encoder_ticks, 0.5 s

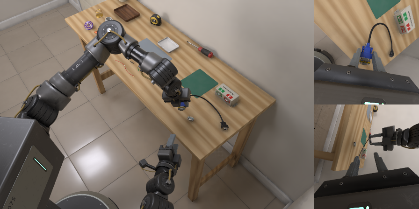R joints 61 -7 -55 74 -42 -9 128, 552 275 156, 13 96 -26, -22 29 93, 43. L joints 123 48 -129 97 -75 -1 41, 569 482 132, 24 26 -94, 97 -7 22, 33. Torso joints 635. Camera 606 -215 1049, -13 59 -79, 99 13 -6
2738,1966,1419,2888,1570,1943,3501,43,3447,2597,576,3151,1198,2034,2519,33,635

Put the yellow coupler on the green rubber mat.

2731,2012,1437,2959,1542,1934,3535,46,3444,2661,510,2981,1227,2019,2259,0,634
